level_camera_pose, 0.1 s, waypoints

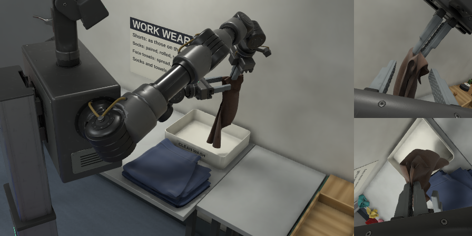R 255 694 1408, -14 93 35, 35 38 -86, 5. L 217 725 1402, 93 -3 37, 37 0 -93, 60. Base. Camera 1847, 3 54 84, 100 -5 0
R564674602486593535535538414005 L554681601593497537537500407060 B500500500

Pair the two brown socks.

R564674602486593535534538414000 L559681602593497537537500407056 B501500500
